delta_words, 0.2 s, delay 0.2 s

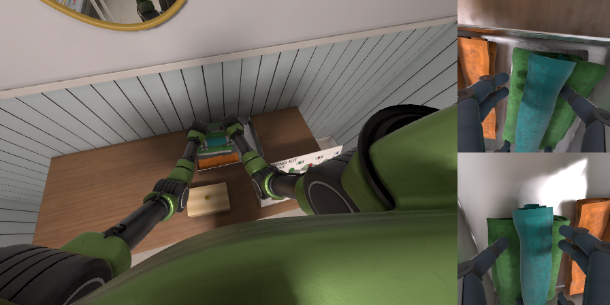R -5 887 516, 2 99 -10, 23 -10 -97, 71, tips 0 -45 145, 12 44 146, -12 43 146. L -151 888 481, 3 99 -10, -23 10 97, 71, tips 0 45 145, 12 -43 147, -12 -43 147. Base. Camera 963, 0 90 43, 100 0 0

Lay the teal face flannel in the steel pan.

R right 1 up 29 near 1 open 3t500499500i500501500m500502500 L left 1 up 29 near 1 open 2t500501500i500498500m500499500 B500500500
